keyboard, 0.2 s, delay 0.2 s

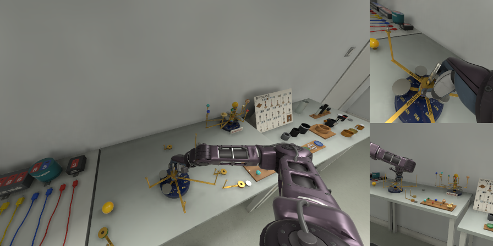R -51 541 309, -28 93 -24, -65 0 76, 17, tips 13 16 105, 13 55 105, 5 37 53, -9 36 47, -18 35 43. Base. Camera 636, 0 63 78, 100 0 0

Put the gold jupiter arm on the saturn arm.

> z14 thumb 0 -6 0 index 0 10 0 middle 0 0 4 ring 0 -1 3
